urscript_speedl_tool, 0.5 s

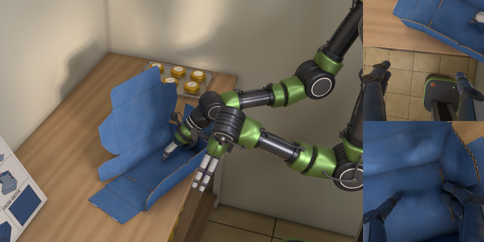R 23 1072 1309, -24 91 34, 74 -5 67, 81, tips 0 -53 146, 12 48 147, -12 42 147. L 102 961 1081, -29 96 -2, 29 10 95, 126, tips 0 75 146, 12 -73 146, -12 -74 147. Base. Camera 1094, 2 59 81, 100 -4 0

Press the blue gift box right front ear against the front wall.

speedl(in_tool([0.010, 0.086, 0.010, 0.11, 0.01, -0.26]), a=5) # right
rq_move(95) # right
set_thumb([0.000, 0.007, -0.002]) # right
set_index([0.000, 0.000, 0.000]) # right
set_middle([0.000, 0.012, -0.001]) # right
speedl(in_tool([0.000, 0.001, 0.000, 0.00, 0.00, 0.00]), a=5) # left
rq_move(0) # left
set_thumb([0.000, 0.000, 0.000]) # left
set_index([0.000, 0.000, 0.000]) # left
set_middle([0.000, 0.000, 0.000]) # left
set_base([0.000, 0.000, 0.000])
